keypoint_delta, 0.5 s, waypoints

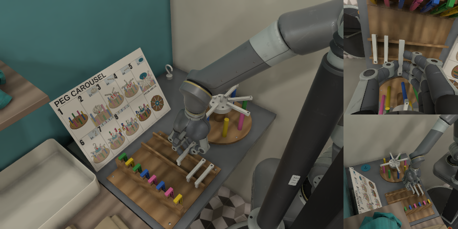R 29 745 578, -9 99 7, -80 -11 60, 5, tips 0 -16 175, 30 13 177, 0 13 178, -30 13 177. Base. Camera 847, -3 71 70, 100 4 0

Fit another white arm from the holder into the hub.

R532427580497500500500502484t500529484i500485493m500484493r500483493 B500500500
